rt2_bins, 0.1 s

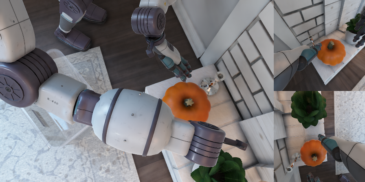R 726 -315 251, -12 84 -54, -3 -54 -84, 33, tips 73 128 91, 37 174 124, 6 189 126. L 562 -211 173, -10 -40 -91, -85 -44 29, 36, tips 77 -125 92, 37 -175 122, 6 -189 127. Camera 605 -525 968, -11 26 -96, 91 42 0

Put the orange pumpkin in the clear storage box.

0 128 128 128 128 128 128 183 128 128 128 128 128 128 128 128 128 131 127 130 125 131 135 182 128 128 128 128 129 129 128 128 128
